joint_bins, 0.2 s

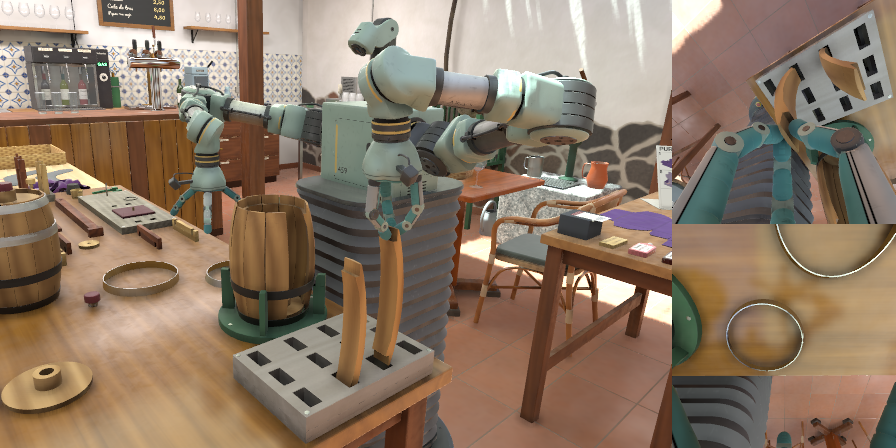R joints 105 52 -107 127 -115 96 -15, 391 -230 150, -1 0 -100, -50 -87 0, 142, tips 0 -108 127, 96 55 129, -95 55 129. L joints 137 66 -121 109 -110 126 -5, 377 391 294, -11 0 -99, 99 0 -11, 4, tips 0 14 147, 5 -6 144, -6 -6 144. Torso joints 372. Base. Camera 966 925 545, -63 -72 -30, -76 65 3

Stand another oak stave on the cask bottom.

128 128 128 128 128 128 128 255 128 128 128 128 128 128 128 128 128 146 112 126 113 131 151 101 20 128 128 128 128 128 128 128 128 128 128 128 128 128
